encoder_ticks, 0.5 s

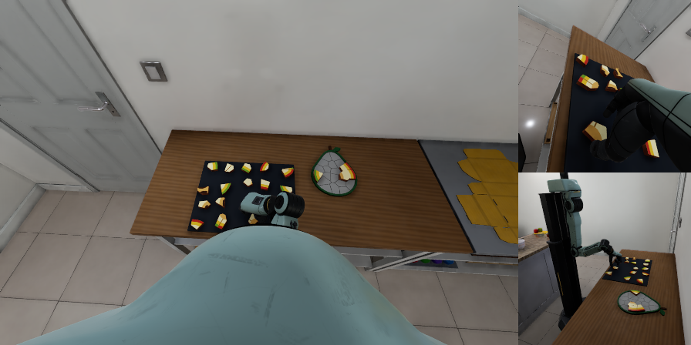R joints 14 -11 127 36 -102 -63, 395 50 900, 0 0 -100, 48 88 0, 33, tips 19 20 149, 19 92 150, 8 52 89, -13 49 79. Torso joints 707. Base. Camera 100 5 1675, 55 4 -83, 7 -100 0
2205,1919,3495,2461,887,1330,33,19,20,149,19,92,150,8,52,89,-13,49,79,707,0,0,2048

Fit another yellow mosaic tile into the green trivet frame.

2207,1914,3477,2462,905,1315,27,20,23,149,19,89,150,8,52,89,-14,49,79,707,0,0,2048
